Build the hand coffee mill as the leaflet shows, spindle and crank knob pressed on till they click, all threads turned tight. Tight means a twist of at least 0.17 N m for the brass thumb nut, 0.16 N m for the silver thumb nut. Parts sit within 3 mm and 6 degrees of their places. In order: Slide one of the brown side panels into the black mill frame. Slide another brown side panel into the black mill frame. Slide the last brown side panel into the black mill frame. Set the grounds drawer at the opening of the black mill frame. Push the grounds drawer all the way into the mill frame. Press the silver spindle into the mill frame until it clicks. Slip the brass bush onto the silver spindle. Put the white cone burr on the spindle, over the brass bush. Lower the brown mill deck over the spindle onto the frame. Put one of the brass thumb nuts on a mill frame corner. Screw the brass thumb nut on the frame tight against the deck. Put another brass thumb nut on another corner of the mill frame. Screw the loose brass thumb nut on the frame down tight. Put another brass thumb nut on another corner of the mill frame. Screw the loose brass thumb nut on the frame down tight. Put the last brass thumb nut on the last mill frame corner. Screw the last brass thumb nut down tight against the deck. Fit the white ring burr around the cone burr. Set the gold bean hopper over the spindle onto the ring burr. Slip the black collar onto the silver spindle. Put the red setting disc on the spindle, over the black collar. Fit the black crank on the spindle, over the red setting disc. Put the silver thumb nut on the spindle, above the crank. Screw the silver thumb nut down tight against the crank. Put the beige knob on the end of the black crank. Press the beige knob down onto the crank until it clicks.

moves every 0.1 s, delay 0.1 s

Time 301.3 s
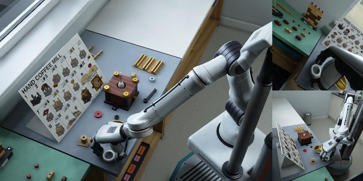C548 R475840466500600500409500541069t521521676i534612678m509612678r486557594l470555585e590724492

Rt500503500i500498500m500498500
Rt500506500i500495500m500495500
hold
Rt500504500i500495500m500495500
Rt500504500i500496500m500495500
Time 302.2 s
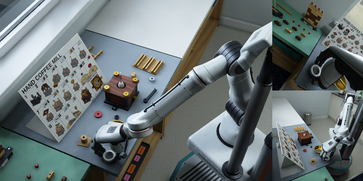C548 R475840466500600500409500541049t522531677i534601678m509601678r486557594l470555585e590724492

Rt500499500i500496500m500501500
Rt500502500i499500500m500499500r500500499
Rt500508499i500499500m500497499r500500497l500500498
Rt501513497i500497499m500494498r500500496l501500496
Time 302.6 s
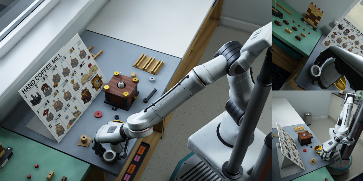C548 R475840466500600500409500541048t521531677i533600678m509600678r486557593l470555584e590724492

Rt501513497i500495499m500494498r500500496
Rt501513498i499494499m500492498r500500496l501501496
Rt500512498r500500496l501501496
Ri499494499r500501496
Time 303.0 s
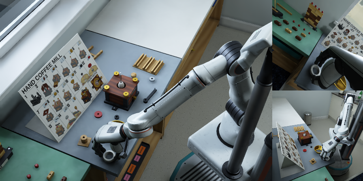C548 R475840466500600500409500541046t522532676i534599678m509599678r486557588l470556579e590724492

Rm500493498r500501496l500501497
hold
R501498501r499501496l500501497
R501493502
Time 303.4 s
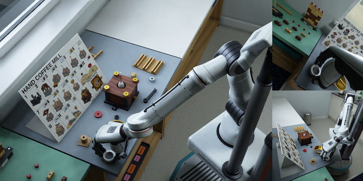C548 R475840466500600500409500541046t522532676i534599678m509599678r486558583l470558575e590724492

R503486505r500501497l500501498
R507477513
R511471523r500502498l500501498
R513465531
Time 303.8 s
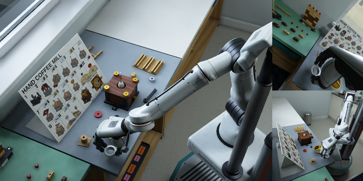C548 R477831471500600500409500541046t522532676i534599678m509599678r486559580l469559573e597722496

R515462534
R516461534r499502499
R516461535
R516460536
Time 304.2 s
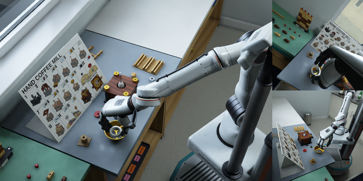C548 R484814486499600500409500541046t522532676i534599678m509599678r486561579l469559572e612720502

R516461536
R514463539
R511467542
R507474547
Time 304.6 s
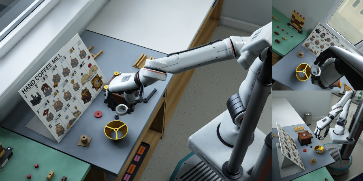C548 R489799503499600499409500541046t522532676i534599678m509599678r486561579l469559572e624720504

R503481551
R499490553
R496495554
R494499555
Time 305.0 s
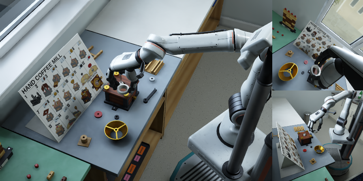C548 R488794526500600499409501541046t522532676i534599678m509599678r486561579l469559572e623720502

R494499554
R494500549
R495501542
R497508528
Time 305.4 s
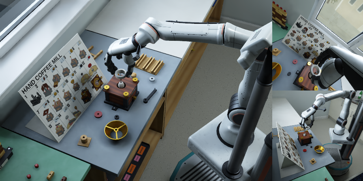C548 R485794547500600499409501541046t522532676i534599678m509599678r486561579l469559572e614720504

R499518515
R501528505
R501534501501500500500
R501531499
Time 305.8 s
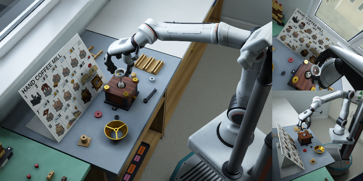C548 R485805552501600499409501541046t522532676i534599678m509599678r486561579l469559572e611720505

R501524499
R501513500
R501506500
hold
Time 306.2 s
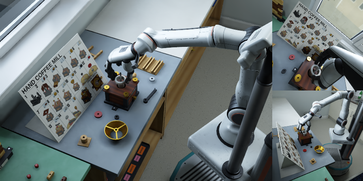C548 R485812552501600500409501541046t522532676i534599678m509599678r486561579l469559572e609720506

R502500500
hold
R501499500
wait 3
R502504499500500501500
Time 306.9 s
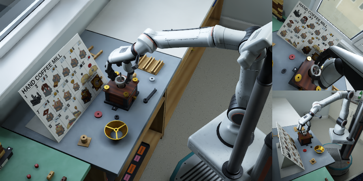C548 R485813551500600500409501541046t522532676i534599678m509599678r486561579l469559572e609720506

R502509498
R501510499500500501500
R501508500
R502507500
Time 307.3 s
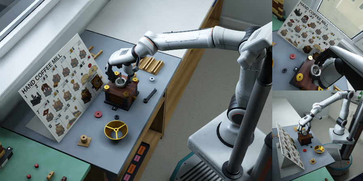C548 R485817551499600500409500541046t522532676i534599678m509599678r486561579l469559572e609720506

R501505500500500501500t500509498i500496499m500495498
R501503500t500504500i500499500m500499500
Rt500501500i500501500m500501501
Rt500499500i500502500m500502500
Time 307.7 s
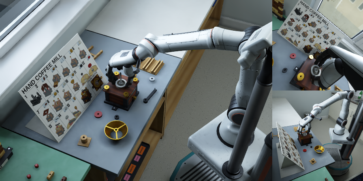C548 R485819551499600500409499541047t521531677i534599678m509599678r486561579l469559572e609720506

Ri500503500m500502500
Rt500498500i500503500m500503500
Rt500495500i500506500m500506500r500499502l500499502
Rt500493500i500508500m500509500l501496504
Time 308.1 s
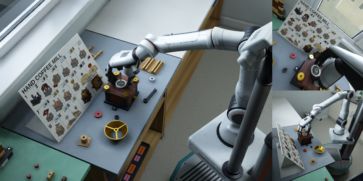C548 R485819551499600500409499541053t521529677i534603678m509603678r486561579l469559572e609720506

Rr500497508l500499506
Rr500498506l501499504
Rr500496506l501499508
Rr500498505
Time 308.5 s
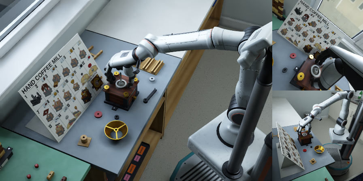C548 R485819551499600500409499541066t521523677i534610678m509611678r486558587l469557578e609720506

hold
Rr500500503l501500502
Rr500501502
Rr500501502
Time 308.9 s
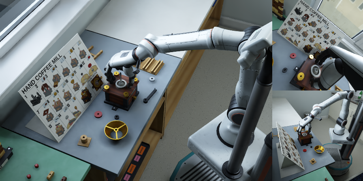C548 R485819551499600500409499541067t521522677i534610678m509611678r486556593l470555585e609720506

hold
R501498500
R501493500
R501485500
R501473500
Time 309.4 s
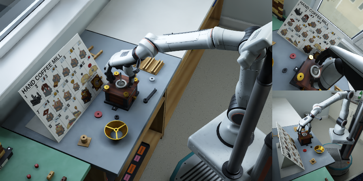C548 R485816551499600500409499541067t521522677i534610678m509611678r486557593l470555585e610720506

R501464500
R501460500
R501463497t500498500i500503500m500502500
R500475489t500492500i500509500m500508500
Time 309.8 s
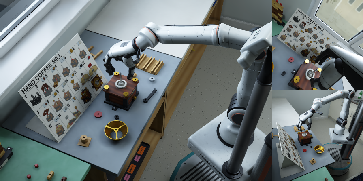C548 R485800550498600500409499541068t521522677i534611678m509611678r486557593l470555585e613720504

R500490479t500487500i500514500m500513500
R499505468t500484500i500516500m500516500
R498513460t500483500i500516500m500517500
R497517455t500487500i500512500m500512500
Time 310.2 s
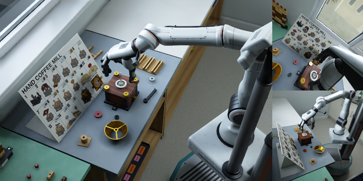C548 R484800537499600500409499541105t521504677i534630678m509630678r486557593l470555585e616719503

R497517453499500499500i500506500
R497518453
R498518453
R498518453
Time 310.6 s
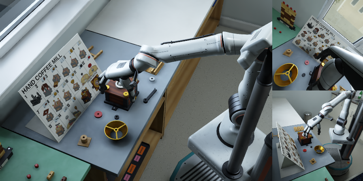C548 R483808516500600500409500542119t521496677i534636678m509636678r486557593l470555585e616719503

R497517454
R498516457
R499515462
R499513475
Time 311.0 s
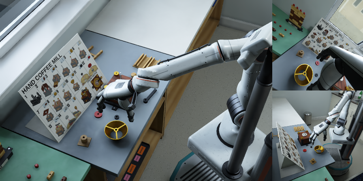C548 R482816497500600501409499542119t521496677i534636678m509636678r486557593l470555585e612720502

R500511488
R501508496
R501504500
R500502501
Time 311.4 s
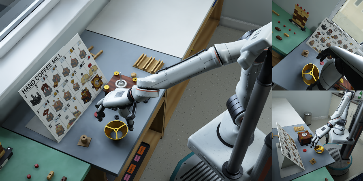C548 R482820494500600500409500541119t521496677i534636678m509636678r486557593l470555585e610720502

hold
hold
hold
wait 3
R501504501
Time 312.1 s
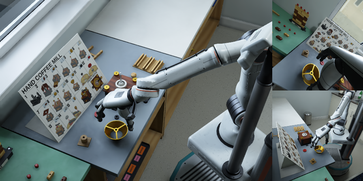C548 R482820494500600500409500541119t521496677i534636678m509636678r486557593l470555585e610720502

R501511501
R500520502
R500525503501499499500
R501524503
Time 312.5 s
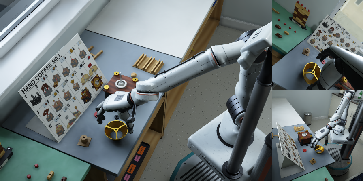C548 R481828494501600500409501541119t521496677i534636678m509636678r486557593l470555585e606720501

R501519501
R500513501
R501508500
R501504500
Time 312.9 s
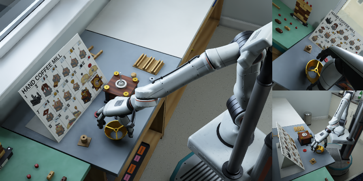C548 R481835495501600500409501541119t521496677i534636678m509636678r486557593l470555585e603721501

hold
R501499501
Rt500502500i500498500m500498500
Rt500504500i500495500m500495500
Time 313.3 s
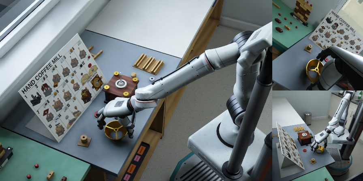C548 R482835495501600500409500541118t521497677i534636678m509636678r486557593l470555585e603721501

Rt500504500
Rt500504500i500495500m500495500
Rt500504500i500495500m500495500
Rt500504500i500495500m500495500
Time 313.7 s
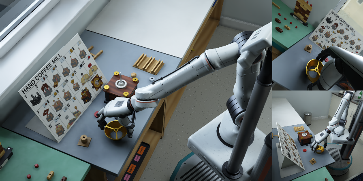C548 R482835495501600500409500541105t521502677i534629678m509629678r486557593l470555585e603721501

Rt500504500i500495500m500495500
Rt500504500i500495500m500495500
Ri500499500m500500499
Rt500503500i500499500m500499499
Rt500508500i499497500m500496499r500501497l500501497
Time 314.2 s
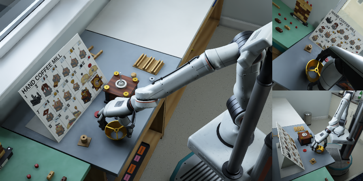C548 R482835495501600500409501541099t521505677i534625678m509626678r486557593l470555585e603721501

Rt500512500i499494500m500493500r500500496l501500496
Rr500500496l501501496
Rt500513500i500492500m500492500r500500496l501501496
Rr500501496
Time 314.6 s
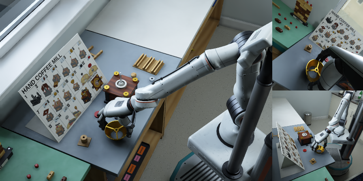C548 R482835495501600500409501541097t521507677i534624678m509625678r486557588l470557580e603721501

Rr500501496l500501497
Rr500501496l500501497
R501498500
R501493501r499501496l500501497
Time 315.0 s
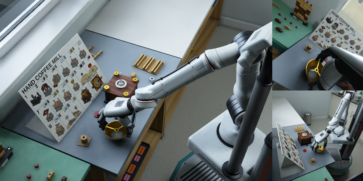C548 R482835495501600500409501541096t521506677i534624678m509624678r486558583l469558576e603721501

R501486504
R502478512
R503472521r500502499l500501498
R504466528
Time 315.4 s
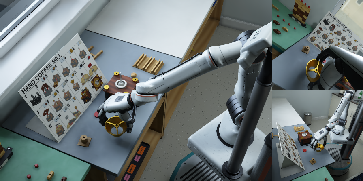C548 R482827500501600500409500541096t521506677i534624678m509624678r486559580l469559573e608720502

R504461532
R504459533t501514500r500502499
R504461532
R504461532
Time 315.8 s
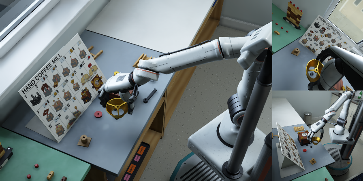C548 R483810514500600500409500541096t521506677i534624678m509624678r486561579l469560572e615719503

R504460533
R504460533
R504462533
R504467537
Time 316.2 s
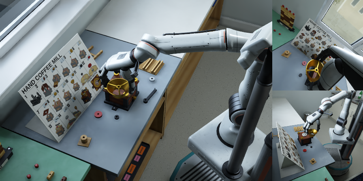C548 R484793528500600500409501541096t522506677i534624678m509624678r486562579l469560572e618719503

R505474542501501500500
R505484543
R504494540
R503501530
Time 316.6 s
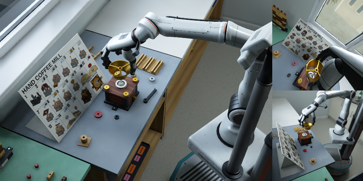C548 R485786546501600500409501541096t522506677i534624678m509624678r486562579l469560572e615719504

R503503518
R502503508
R501503502
hold
